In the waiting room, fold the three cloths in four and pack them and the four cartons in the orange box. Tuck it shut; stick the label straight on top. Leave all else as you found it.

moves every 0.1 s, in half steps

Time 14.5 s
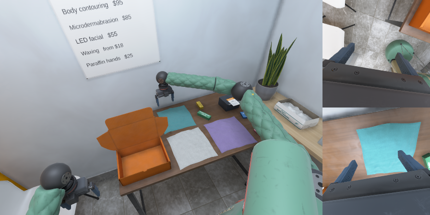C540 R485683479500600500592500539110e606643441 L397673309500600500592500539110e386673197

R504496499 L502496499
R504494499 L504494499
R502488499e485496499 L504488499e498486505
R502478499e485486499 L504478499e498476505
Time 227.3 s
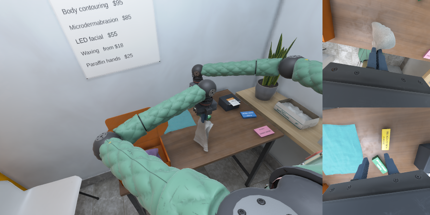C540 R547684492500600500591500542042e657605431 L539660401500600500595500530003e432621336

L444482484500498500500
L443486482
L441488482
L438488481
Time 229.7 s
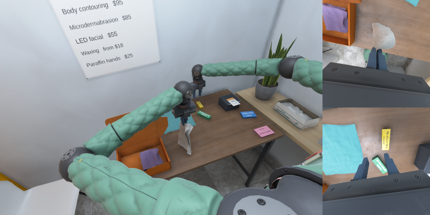C540 R547684492500600500591500542042e657605431 L511655394500600500595500531003e414614314

L438494479
L438496481
L440500479
L440502479
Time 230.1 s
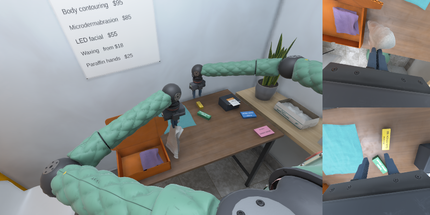C540 R547684492500600500591500542042e657605431 L498655390500600500595500531003e408612302

L442504480
L444510479
L449520480
L451530481e488498460
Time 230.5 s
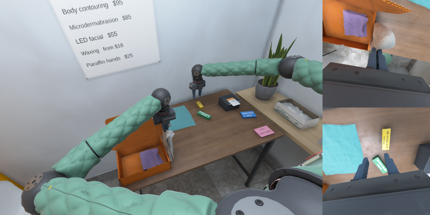C540 R547684492500600500591500542042e657605431 L486657386500600500595500531003e404610291

L451536481
L454536482
L454536482
L454536484
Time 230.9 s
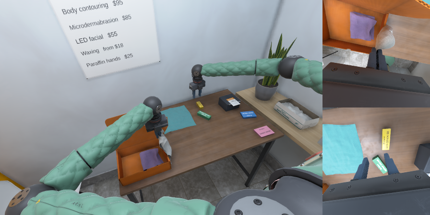C540 R547684492500600500591500542042e657605431 L475666383500600500595500531003e401610280

L454536484
L454536484
L454534484
L454534482
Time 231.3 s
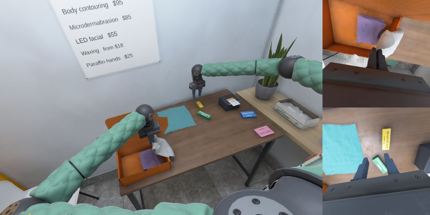C540 R547684492500600500591500542042e657605431 L465674380500600500595500531003e399610272

L454536482
L454534482
L454532482e497496480
L451532481
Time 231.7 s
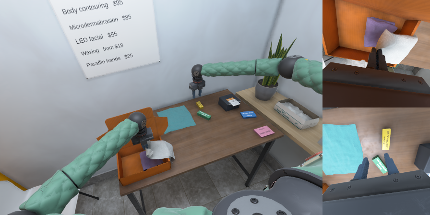C540 R547684492500600500591500542042e657605431 L455682376500600500595500531003e398610264

L449528482501500502500
L451526481
L451522481
L456520482
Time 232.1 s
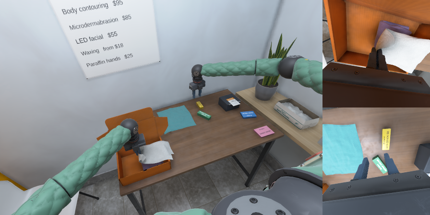C540 R547684492500600500591500542042e657605431 L444688373500600500595500531003e397608257

L468514486
L475508490
L490502495
hold
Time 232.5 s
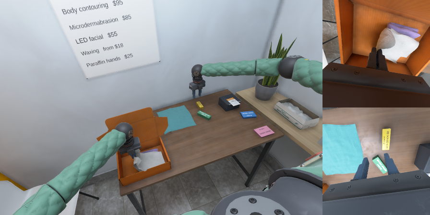C540 R547684492500600500591500542042e657605431 L438691371500600500595500531003e397607254

L502496499
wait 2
L504496499
hold
L506494500
hold
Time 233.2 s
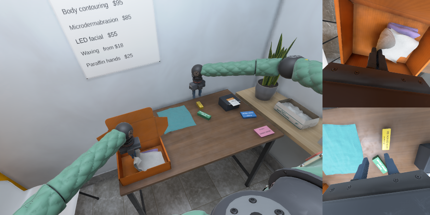C540 R547684492500600500591500542042e657605431 L438690371500600500595500531003e397607254

hold
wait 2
L504490501
L510480503
L517468505
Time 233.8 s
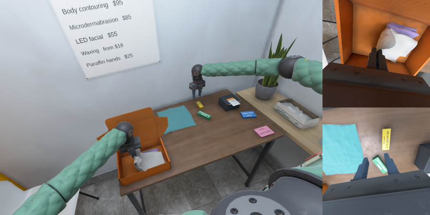C540 R547684492500600500591500542042e657605431 L439689371500600500595500531003e397607254

L522458507
L526452508
L529452509
L531452510e498494532
